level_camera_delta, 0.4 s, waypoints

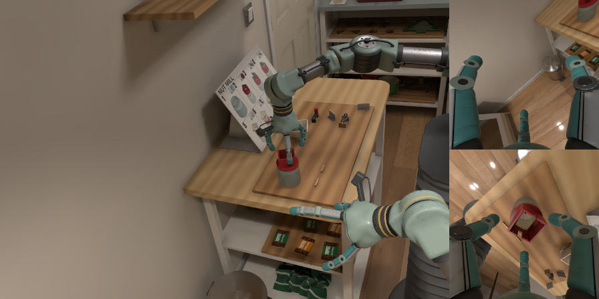R 56 835 1104, 0 100 0, 1 0 100, 93, tips 0 -54 146, 48 27 147, -47 28 146. L 85 704 636, -69 52 50, 63 9 77, 142, tips 0 82 147, 71 -41 147, -71 -41 147. Base. Camera 986, -11 58 81, 98 18 0

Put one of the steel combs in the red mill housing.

R501490501500500500499t500500501i500499500m500500500 L500500500 B500500500
